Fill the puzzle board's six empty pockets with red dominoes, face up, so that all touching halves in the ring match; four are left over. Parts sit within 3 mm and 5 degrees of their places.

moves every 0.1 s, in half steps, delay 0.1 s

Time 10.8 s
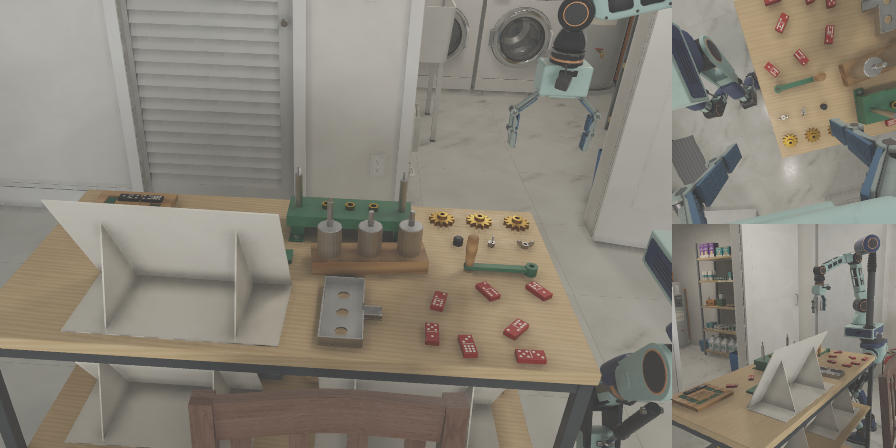C531 R615630548500600500400500507138e692538513

hold
R499502496500500500460
R485514475500500500460
R471528450500498500460
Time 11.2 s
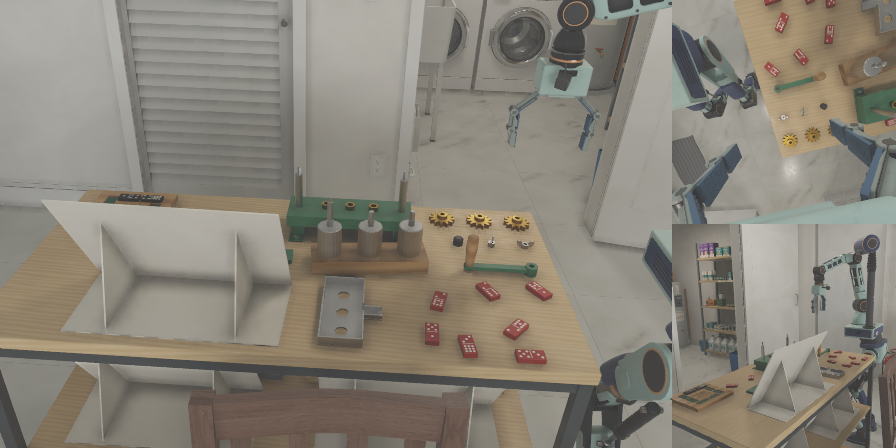C531 R614630548500600499400500507137e692538513

R455540426503496500460
R500500500500500500460
R522480535497502500460
R517486525497502503460
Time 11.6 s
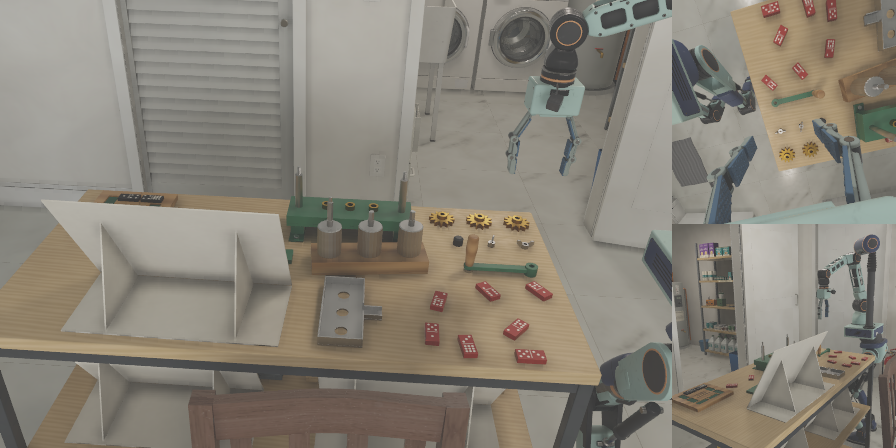C531 R609635540501600501400501505089e690538514

R497500500500500500466
R499500499
hold
hold
